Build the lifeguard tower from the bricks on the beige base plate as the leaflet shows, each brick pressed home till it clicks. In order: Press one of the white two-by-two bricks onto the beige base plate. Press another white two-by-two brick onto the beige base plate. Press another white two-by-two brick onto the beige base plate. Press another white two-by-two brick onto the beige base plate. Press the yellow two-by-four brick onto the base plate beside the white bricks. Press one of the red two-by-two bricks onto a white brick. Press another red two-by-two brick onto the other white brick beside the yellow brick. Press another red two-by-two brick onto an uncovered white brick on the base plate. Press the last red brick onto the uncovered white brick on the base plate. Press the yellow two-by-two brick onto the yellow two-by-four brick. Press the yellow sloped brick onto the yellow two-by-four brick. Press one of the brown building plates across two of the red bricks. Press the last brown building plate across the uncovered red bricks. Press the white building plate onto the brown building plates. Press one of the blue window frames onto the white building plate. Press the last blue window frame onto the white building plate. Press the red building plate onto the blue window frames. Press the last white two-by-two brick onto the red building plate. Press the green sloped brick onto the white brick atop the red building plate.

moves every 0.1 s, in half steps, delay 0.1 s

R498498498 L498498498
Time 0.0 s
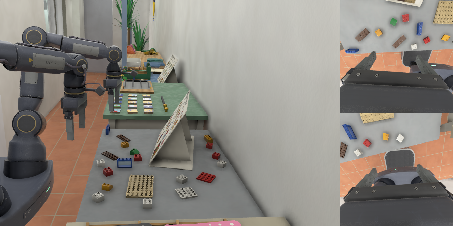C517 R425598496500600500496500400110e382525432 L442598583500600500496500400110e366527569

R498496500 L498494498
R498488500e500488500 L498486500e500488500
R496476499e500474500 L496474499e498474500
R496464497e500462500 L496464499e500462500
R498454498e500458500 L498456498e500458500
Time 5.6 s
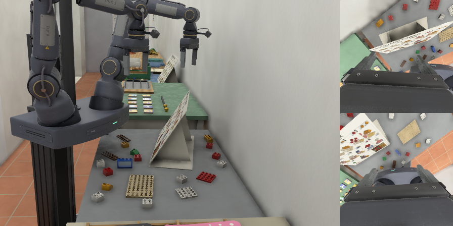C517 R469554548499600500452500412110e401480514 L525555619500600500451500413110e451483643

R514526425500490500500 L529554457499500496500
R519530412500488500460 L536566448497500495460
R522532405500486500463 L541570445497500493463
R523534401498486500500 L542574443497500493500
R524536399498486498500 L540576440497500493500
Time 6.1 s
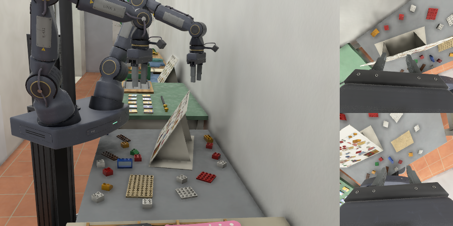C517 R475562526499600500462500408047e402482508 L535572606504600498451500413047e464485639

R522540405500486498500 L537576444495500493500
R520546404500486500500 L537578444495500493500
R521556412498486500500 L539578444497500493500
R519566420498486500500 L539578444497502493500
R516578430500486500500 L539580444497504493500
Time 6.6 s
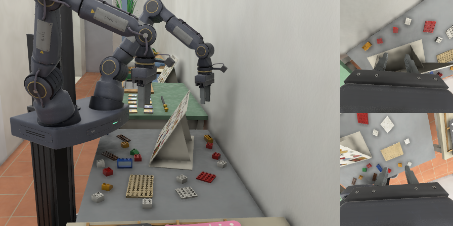C517 R481575501499600500474500403046e408486502 L546593591509600495451500413046e482492630

R514586438500486498500 L537580446497506493500
R510594447498486498500 L537582446495510493500
R508596457498486500500 L536580448495514493500
R506598467500486500500 L534582450495514495500
R505600473500488498500 L534582451497514495500
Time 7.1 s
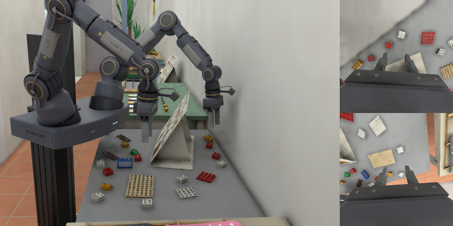C517 R485600486499600500487500401046e421494494 L556616576513599491443500418046e499506618

R505604476498488498500 L531588455497516493500
R504604480498486498500 L528588459495514493500
R503604486500486500500 L522582468495510495500
R500602490500486500500 L515572476497506495500
R499594494500488498500 L509556487
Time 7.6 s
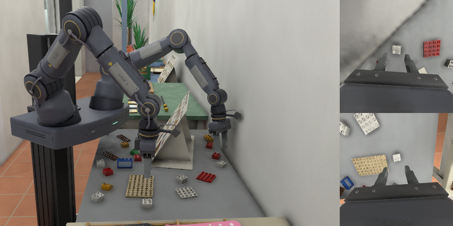C517 R487629481499600500500500400046e435509486 L564639565515598486434500425046e511524609

R498582498500490498500 L503538494498502498500
R498560500498492500500 L500516498498500498500
R498540500498494500500 L498504502
R498520500
hold
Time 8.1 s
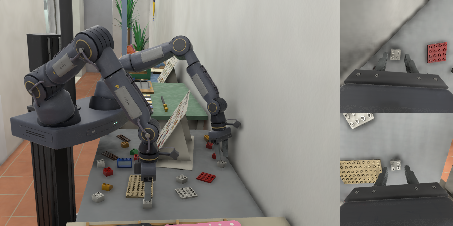C517 R487647480499600500508500400046e443522483 L565647564517598485434500425046e514532606

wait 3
L498498500
R498498502
L498496500
hold
R498498500
hold
R498500502
R500512502
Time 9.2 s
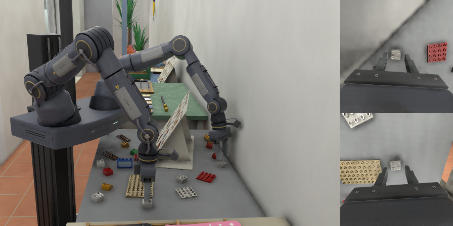C517 R486647480500600500508500400046e444522483 L565646564517598485434500425046e513531606

R499526504
R500530502 L498500502
R500528500
R498520500
R498512502
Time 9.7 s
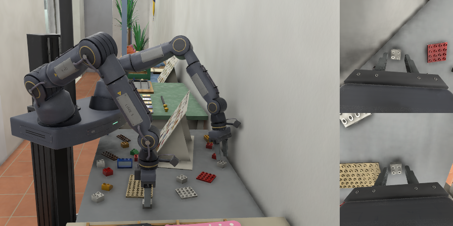C517 R487653480500600500508500400046e447527483 L565647564517598485434500425046e514531607

R498504502
R498502500
R498500500500500500460
R498498500500500500460
R498498502500500500460
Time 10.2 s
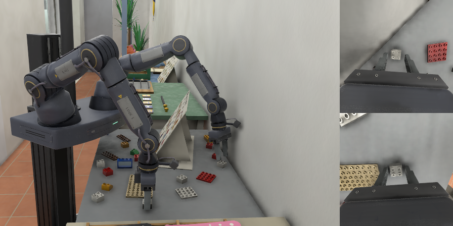C517 R487655480500600500508500400046e447528483 L565647564517598485434500425046e514531607

hold
R498498500500500498469
hold
hold
R500486502
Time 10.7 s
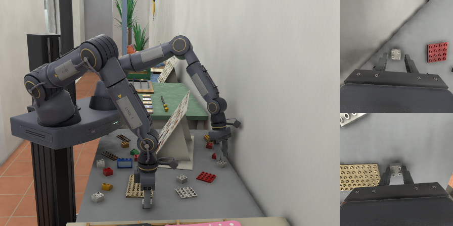C517 R487655480500600500508500400031e447528483 L565646564517598485434500425046e514531607

R499472506
R497468526500502500500
R497472548500504502500
R498484563500506502500
R498496563500506500500
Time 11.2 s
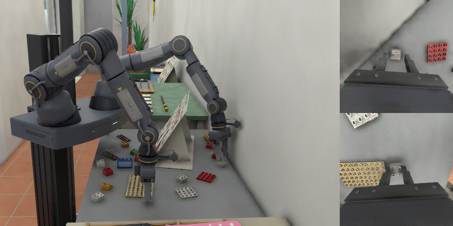C517 R487649486500600500506500400031e447522487 L565646564517598485434500425046e514531607

R497502546500504500500 L498498500
R496504530500504500500
R497504516
R498502508
hold
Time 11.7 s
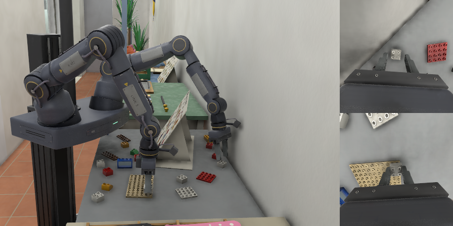C517 R486649497500600500502500400031e450521494 L565646564517598485434500425046e514531606

R498500502
hold
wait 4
R498504500
R498510502500502500500
R498510502
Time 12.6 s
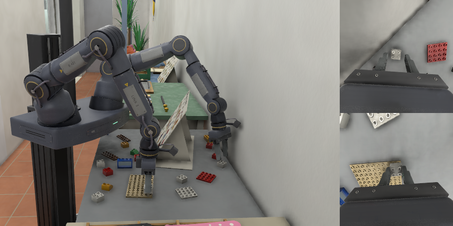C517 R486650497500600500502500400031e451521494 L565646564517598485434500425046e514531606

R498508502 L498500500
R498510502 L500512502
R498512500 L500524502
R500514500 L500532502
R500518500 L500530500
